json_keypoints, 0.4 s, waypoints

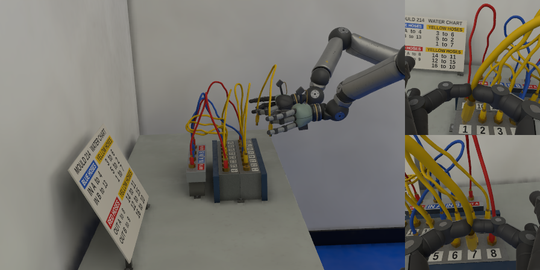R 749 -134 239, 98 0 -21, 0 -100 1, 0, tips 0 -10 128, 23 77 145, 0 7 129, -23 78 145. L 732 130 279, 100 0 -9, 0 -100 0, 0, tips 0 9 127, 23 -78 145, 0 -8 130, -23 -78 145. Base. Camera 913 1714 726, 3 -95 -30, -100 -1 -5
{"right": {"points": [631.7, -133.8, 263.7, 749.1, -124.2, 239.0, 749.1, -144.2, 239.1], "thumb": [0.0, -10.4, 127.6], "index": [23.0, 77.2, 145.1], "middle": [0.0, 6.6, 129.4], "ring": [-23.0, 77.8, 145.2]}, "left": {"points": [612.2, 129.5, 289.5, 731.8, 120.1, 278.9, 731.7, 140.1, 278.9], "thumb": [0.0, 9.1, 127.2], "index": [23.0, -77.6, 144.8], "middle": [0.0, -8.0, 130.0], "ring": [-23.0, -77.9, 145.1]}, "base": [0.0, 0.0, 0.000]}

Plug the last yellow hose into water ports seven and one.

{"right": {"points": [690.7, -133.8, 227.5, 808.1, -123.5, 203.1, 808.2, -143.5, 203.2], "thumb": [0.0, 5.3, 116.9], "index": [23.0, 77.3, 145.0], "middle": [0.0, -18.9, 110.1], "ring": [-23.0, 77.5, 145.3]}, "left": {"points": [648.2, 132.5, 255.7, 767.8, 121.7, 246.7, 767.9, 141.7, 246.6], "thumb": [0.0, -5.8, 117.1], "index": [23.0, -77.7, 144.7], "middle": [0.0, 18.1, 109.4], "ring": [-23.0, -77.8, 144.6]}, "base": [-0.1, 0.0, 0.000]}
